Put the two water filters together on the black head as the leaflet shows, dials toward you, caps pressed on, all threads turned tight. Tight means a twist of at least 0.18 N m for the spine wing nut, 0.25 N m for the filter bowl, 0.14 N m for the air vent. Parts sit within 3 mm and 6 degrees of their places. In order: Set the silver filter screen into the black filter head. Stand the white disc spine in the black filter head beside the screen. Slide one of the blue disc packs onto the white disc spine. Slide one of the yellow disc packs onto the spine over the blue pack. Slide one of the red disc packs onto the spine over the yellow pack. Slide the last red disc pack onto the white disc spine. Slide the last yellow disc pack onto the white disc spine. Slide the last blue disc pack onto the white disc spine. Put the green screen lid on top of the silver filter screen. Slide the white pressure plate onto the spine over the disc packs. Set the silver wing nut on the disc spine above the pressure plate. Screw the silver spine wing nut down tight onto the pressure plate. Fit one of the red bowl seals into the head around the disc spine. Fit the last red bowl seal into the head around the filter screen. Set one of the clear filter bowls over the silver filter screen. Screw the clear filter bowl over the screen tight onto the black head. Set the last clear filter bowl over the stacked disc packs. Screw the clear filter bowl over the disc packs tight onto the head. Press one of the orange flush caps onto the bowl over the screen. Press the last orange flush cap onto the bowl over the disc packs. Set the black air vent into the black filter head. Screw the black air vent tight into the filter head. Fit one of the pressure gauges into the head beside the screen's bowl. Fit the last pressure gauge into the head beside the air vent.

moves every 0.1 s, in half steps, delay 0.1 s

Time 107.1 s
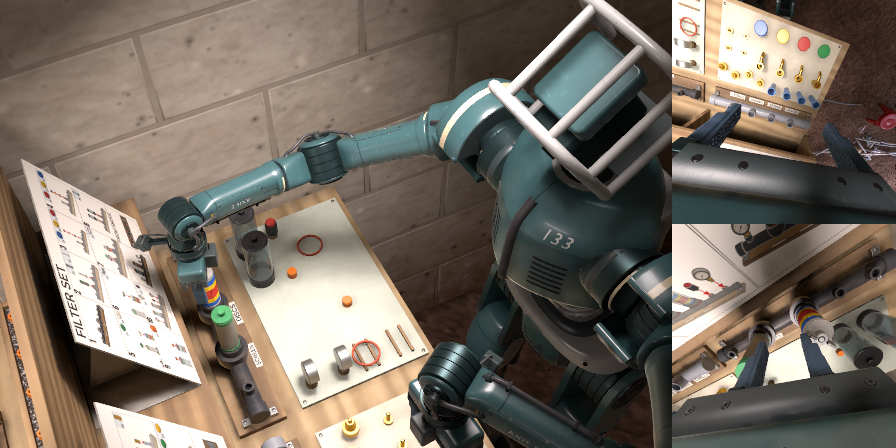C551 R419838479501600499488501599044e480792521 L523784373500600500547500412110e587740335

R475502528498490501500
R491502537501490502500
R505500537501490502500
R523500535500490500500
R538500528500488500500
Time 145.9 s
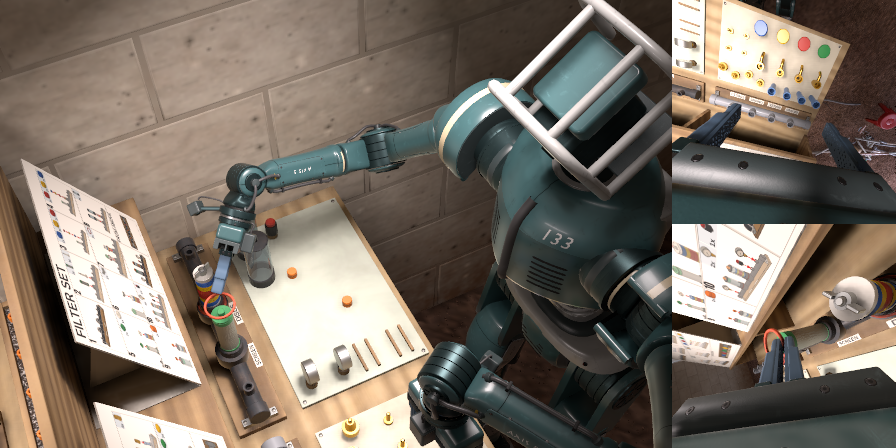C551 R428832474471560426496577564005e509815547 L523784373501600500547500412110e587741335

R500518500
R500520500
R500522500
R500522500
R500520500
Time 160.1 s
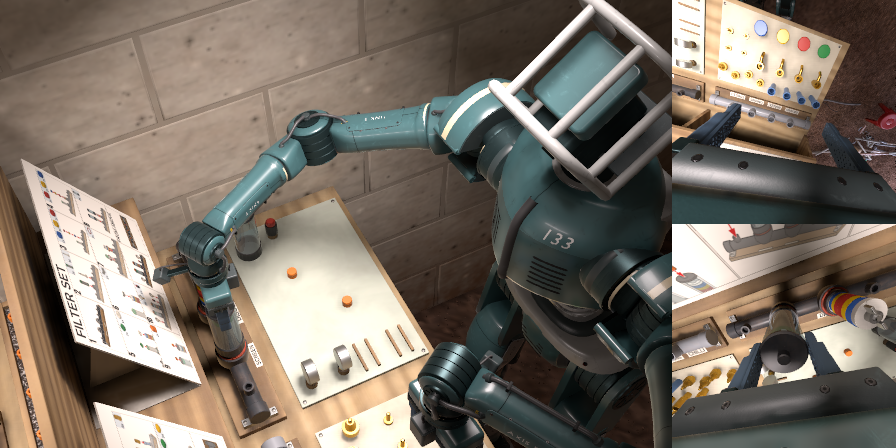C551 R430837464500600499477501597056e477781524 L523784372500600500547500412110e587740335

R498500501498608501500
R498500501498610501500
R498500501498610501500
R498500501498610501500
R498500501498610501500
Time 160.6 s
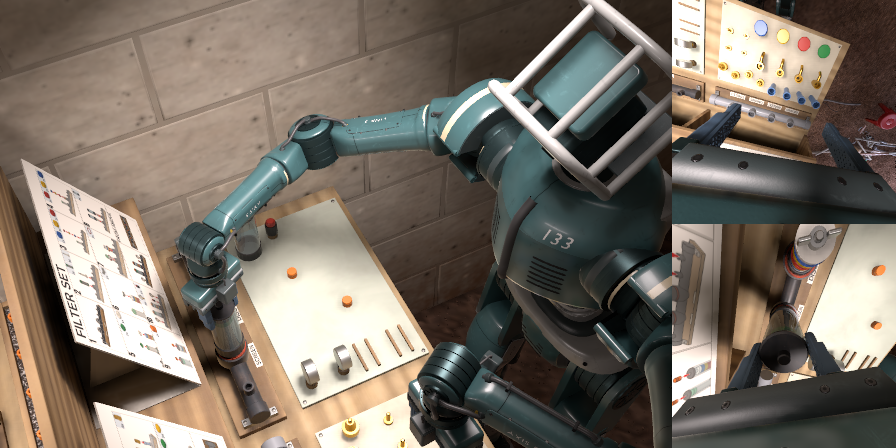C551 R430837464500600499567500574056e477783524 L523784372501600500547500412110e587740335

R498500501498610501500
R498500501498610501500
R498500501498610501500
R498500501498604501500
R498500501498570501500
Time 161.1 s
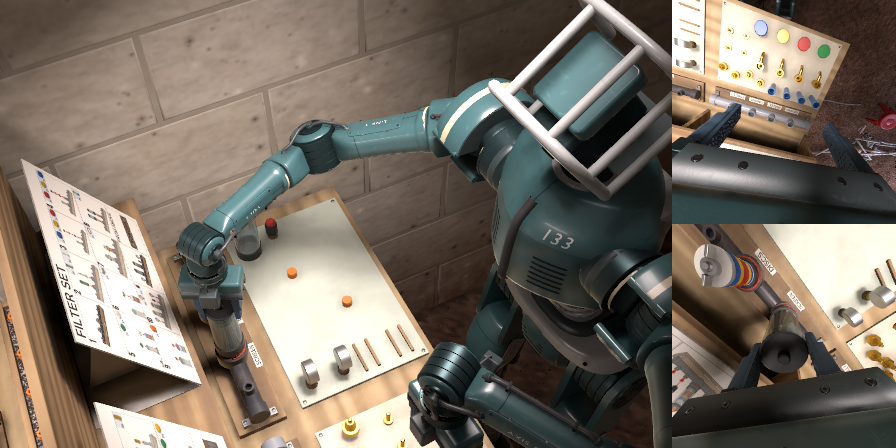C551 R430837464501600499599499486056e478785523 L523784372501600500547500412110e587740335

R498498501498532501500
hold
hold
R498500501498454501510
R498500501501408502509
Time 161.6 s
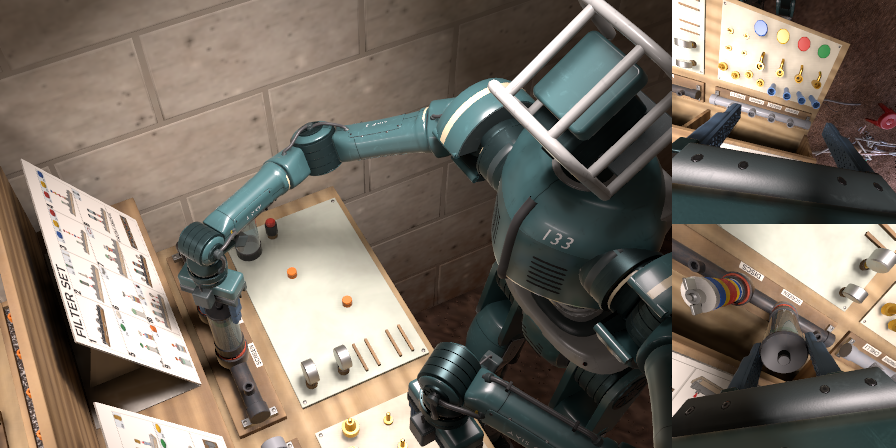C551 R430837464501600499594499465056e478786523 L523784372501600500547500412110e587740335

R500500500501386502500
R501498497500384500500
R500500500500386500500
R500500500500384500500
R500500500500384500500
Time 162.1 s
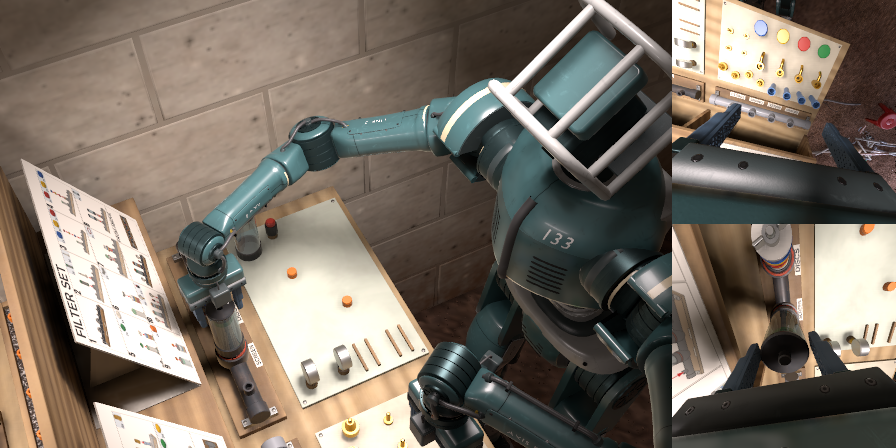C551 R430837464500600499580501560065e478784524 L523784373501600500547500412110e587740335

R502500499500386500500
R500500500500386500500
R500500500500386500500
R500500500500386500500
R500500500500384500500
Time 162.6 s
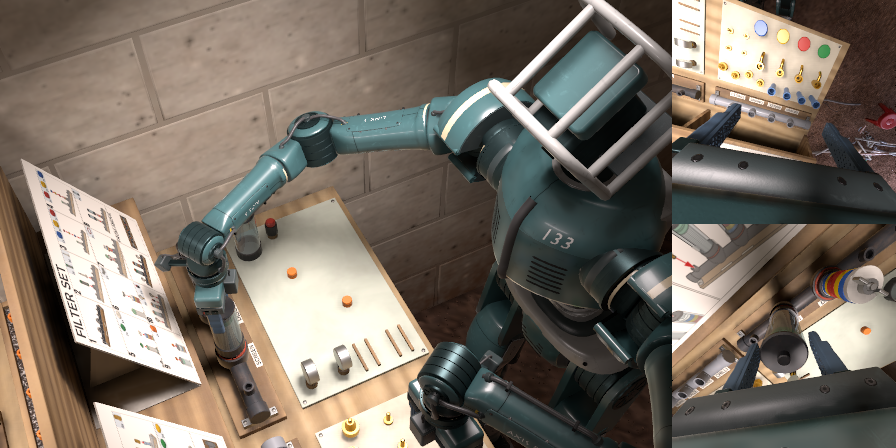C551 R430837464500600499490501600065e477782524 L523784373501600500547500412110e587740335

R500500500500384500500
R500500500498386501500
R500500500498384501500
R500500500500386500500
R500500500501386502500
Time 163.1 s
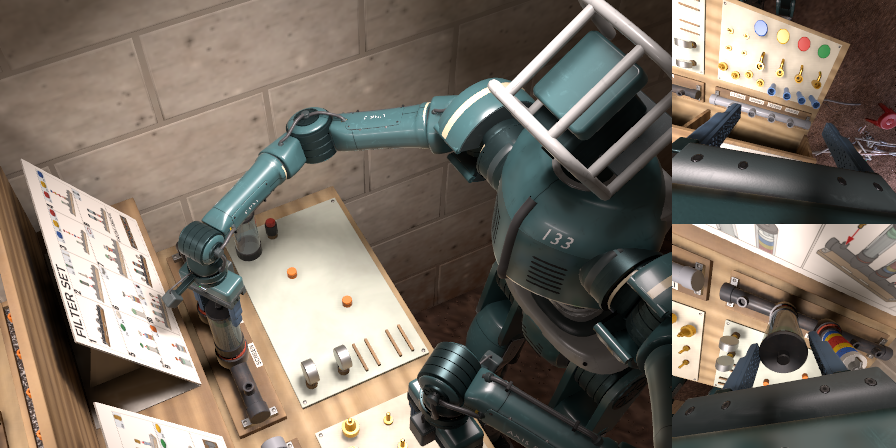C551 R430837464500600498409501542065e477780525 L523784373501600500547500412110e587740335

R500500500501386502500
R500498500500386500500
R500500500500386500500
R500500500500386500500
R500500500500386500500
